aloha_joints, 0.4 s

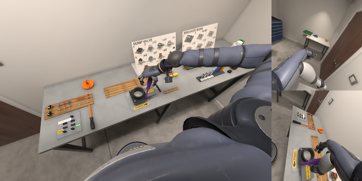R joints 89 74 -111 122 82 -35 -8, 430 -237 1110, 0 -1 -100, 58 81 -1, 50, tips 15 14 125, 24 79 126, 6 79 126, -9 40 66, -21 40 60. L joints -1 139 22 138 -97 103 14, 398 404 1463, 74 40 -54, 48 -88 0, 96, tips 15 12 123, 21 -106 124, 4 -106 125, -13 -107 122, -28 -104 102. Torso joints 917. Base. Head -22 57. Camera 114 -26 1614, 50 -21 -84, -38 -92 0
[-0.024, 2.426, 0.387, 2.412, -1.689, 1.789, 0.242, 1.00, 0.015, 0.012, 0.123, 0.021, -0.106, 0.124, 0.004, -0.106, 0.125, -0.013, -0.107, 0.122, -0.028, -0.104, 0.102, 1.551, 1.299, -1.934, 2.127, 1.436, -0.619, -0.141, 0.52, 0.015, 0.014, 0.125, 0.024, 0.079, 0.126, 0.006, 0.079, 0.126, -0.009, 0.040, 0.066, -0.021, 0.040, 0.060, 0.917, 0.000, 0.000, 0.000, -0.390, 1.000]

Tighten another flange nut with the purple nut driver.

[-0.022, 2.425, 0.386, 2.413, -1.689, 1.790, 0.242, 1.00, 0.015, 0.012, 0.123, 0.021, -0.106, 0.124, 0.004, -0.106, 0.125, -0.013, -0.107, 0.122, -0.028, -0.104, 0.102, 1.588, 1.339, -1.894, 2.190, 1.357, -0.679, 0.047, 0.57, 0.015, 0.012, 0.125, 0.024, 0.082, 0.126, 0.006, 0.082, 0.126, -0.010, 0.040, 0.067, -0.021, 0.040, 0.060, 0.916, 0.000, 0.000, 0.000, -0.388, 0.998]
